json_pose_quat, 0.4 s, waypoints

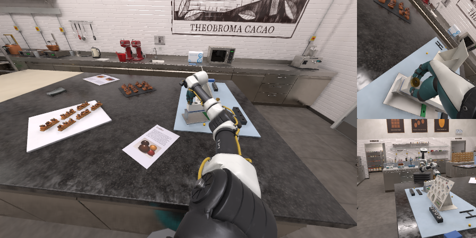R 380 -788 166, -1 0 -100, 68 -73 0, 27, tips 15 26 124, 24 69 125, 6 68 125, -10 42 58, -21 40 53. Base. Head -58 34. Camera 54 -83 563, 41 -70 -58, -85 -53 3
{"arm": {"position": [0.380, -0.788, 0.166], "rotation": [0.000, -0.930, -0.366, 0.003], "gripper": 0.027, "thumb": [0.015, 0.026, 0.124], "index": [0.024, 0.069, 0.125], "middle": [0.006, 0.068, 0.125], "ring": [-0.010, 0.042, 0.058], "little": [-0.021, 0.040, 0.053]}, "base": [0.000, 0.000, 0.000], "head": [-1.016, 0.599]}

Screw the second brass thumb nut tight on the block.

{"arm": {"position": [0.382, -0.789, 0.166], "rotation": [-0.001, -0.853, -0.522, -0.001], "gripper": 0.023, "thumb": [0.015, 0.030, 0.124], "index": [0.023, 0.065, 0.125], "middle": [0.006, 0.069, 0.125], "ring": [-0.010, 0.041, 0.066], "little": [-0.021, 0.039, 0.060]}}
